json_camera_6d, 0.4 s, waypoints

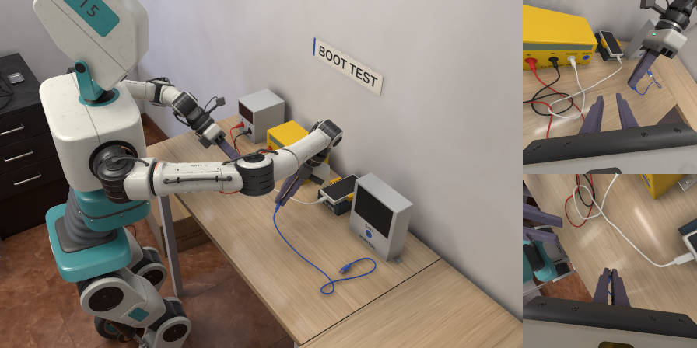R 58 75 1527, -47 71 53, 87 46 15, 7. L -49 -20 1578, 67 71 22, 20 11 -97, 30. Base. Camera 1109, 0 -77 -63
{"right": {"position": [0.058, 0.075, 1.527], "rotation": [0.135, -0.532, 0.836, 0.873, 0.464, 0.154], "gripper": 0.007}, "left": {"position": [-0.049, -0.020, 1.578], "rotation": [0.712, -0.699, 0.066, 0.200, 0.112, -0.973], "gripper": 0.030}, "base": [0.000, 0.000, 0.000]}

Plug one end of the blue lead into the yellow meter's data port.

{"right": {"position": [0.032, 0.046, 1.550], "rotation": [0.458, -0.479, 0.749, 0.630, 0.769, 0.107], "gripper": 0.000}, "left": {"position": [-0.049, -0.020, 1.579], "rotation": [0.712, -0.699, 0.067, 0.200, 0.111, -0.973], "gripper": 0.030}, "base": [0.000, 0.000, 0.000]}
